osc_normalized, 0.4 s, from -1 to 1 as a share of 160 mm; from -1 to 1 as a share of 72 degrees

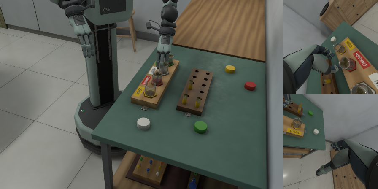R 492 -264 231, 0 0 -100, 100 0 0, 81, tips 13 -10 103, 18 89 104, 3 90 105, -11 90 102. L 565 18 129, 2 -1 -100, -78 62 -2, 32, tips 12 -17 105, 20 -62 106, 5 -62 106, -9 -34 55. Base. Camera 1320 -500 667, -69 39 -61, 48 88 3

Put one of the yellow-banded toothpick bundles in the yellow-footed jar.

[-0.001, -0.003, 0.000, 0.000, 0.000, 0.000, -1.00, 0.000, 0.000, 0.000, 0.000, 0.000, 0.000, 0.000, 0.000, 0.000, 0.000, 0.000, 0.000, 0.003, -0.003, 0.058, 0.006, 0.013, 0.072, 0.20, 0.000, 0.000, 0.000, 0.000, 0.000, 0.000, 0.000, 0.000, 0.000, 0.000, 0.000, 0.000, 0.000, 0.000, 0.000]
